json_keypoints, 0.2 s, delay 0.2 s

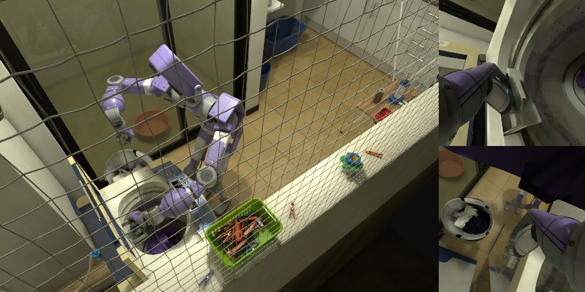R 400 -282 969, 51 -17 -84, -77 34 -53, 9, tips 15 30 124, 16 65 125, 7 43 74, -10 40 66. L 691 64 838, 53 -11 -84, 20 98 0, 22, tips 15 -20 125, 15 -71 125, 6 -44 66, -10 -42 59. Base. Camera 933 803 2300, -49 -38 -79, -59 81 -2
{"right": {"points": [338.7, -261.4, 1070.3, 410.9, -286.8, 976.8, 388.4, -276.8, 961.2], "thumb": [14.9, 29.7, 124.3], "index": [15.5, 64.6, 125.2], "middle": [6.6, 43.1, 73.7], "ring": [-10.0, 40.3, 65.9]}, "left": {"points": [627.3, 77.5, 939.1, 695.4, 84.7, 838.3, 686.8, 43.3, 838.4], "thumb": [15.1, -20.2, 124.6], "index": [14.9, -70.9, 125.3], "middle": [6.4, -43.9, 66.1], "ring": [-9.9, -41.9, 58.7]}, "base": [0.0, 0.0, 0.000]}

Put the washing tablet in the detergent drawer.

{"right": {"points": [338.5, -261.3, 1070.4, 410.7, -286.6, 976.7, 388.2, -276.6, 961.3], "thumb": [15.1, 30.2, 124.4], "index": [15.4, 64.4, 125.2], "middle": [6.6, 43.2, 73.9], "ring": [-10.0, 39.9, 65.7]}, "left": {"points": [627.3, 77.6, 939.3, 695.7, 86.5, 838.4, 686.3, 41.6, 838.5], "thumb": [14.8, -17.9, 124.7], "index": [14.8, -73.7, 125.5], "middle": [6.4, -43.9, 65.1], "ring": [-9.9, -41.9, 58.8]}}
